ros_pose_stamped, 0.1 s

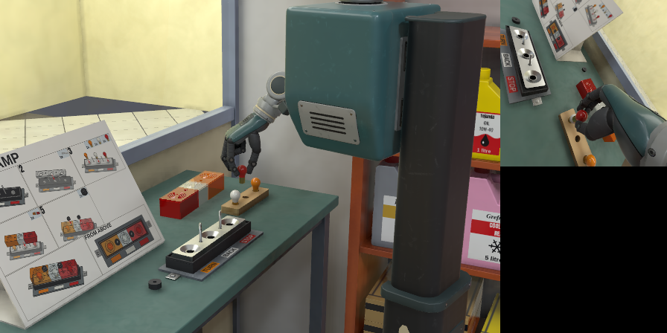R 526 -268 112, 0 0 -100, 63 78 0, 16, tips 15 31 124, 24 62 126, 6 62 125, -10 40 59, -21 39 54. Base. Camera -530 953 636, 61 -73 -30, -76 -65 0
pose: {position: {x: 0.5259, y: -0.2681, z: 0.1124}, orientation: {x: 0.332, y: 0.943, z: -0.002, w: 0.001}}
gripper: {position: 0.0158}
thumb: {thumb_x: 0.0146, thumb_y: 0.0309, thumb_z: 0.1239}
index: {index_x: 0.0240, index_y: 0.0617, index_z: 0.1257}
middle: {middle_x: 0.0056, middle_y: 0.0616, middle_z: 0.1250}
ring: {ring_x: -0.0096, ring_y: 0.0401, ring_z: 0.0590}
little: {little_x: -0.0211, little_y: 0.0393, little_z: 0.0537}
base: {forward: 0.0000, left: 0.0000, turn_left: 0.000}

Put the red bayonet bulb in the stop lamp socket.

pose: {position: {x: 0.4957, y: -0.2147, z: 0.1139}, orientation: {x: 0.294, y: 0.956, z: -0.002, w: 0.001}}
gripper: {position: 0.0013}
thumb: {thumb_x: 0.0167, thumb_y: 0.0492, thumb_z: 0.1178}
index: {index_x: 0.0219, index_y: 0.0499, index_z: 0.1217}
middle: {middle_x: 0.0054, middle_y: 0.0525, middle_z: 0.1212}
ring: {ring_x: -0.0096, ring_y: 0.0409, ring_z: 0.0576}
little: {little_x: -0.0211, little_y: 0.0403, little_z: 0.0517}
